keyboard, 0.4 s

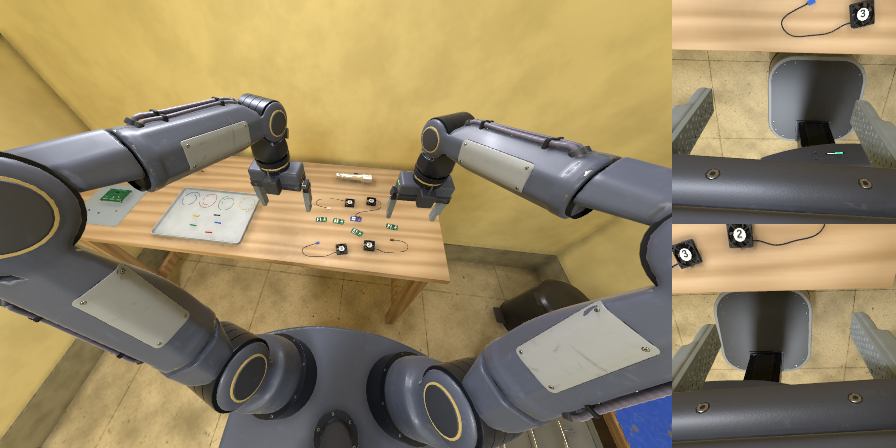R 192 444 364, -2 100 3, 100 2 -8, 100. L -126 426 385, 2 100 1, 98 -2 -19, 106. Camera 709, 0 80 60, 100 0 0

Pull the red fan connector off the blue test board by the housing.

R> a11 f33 w31 i6 q12 j5 x23 L> d32 f36 w28 i3 e14 l4 x23
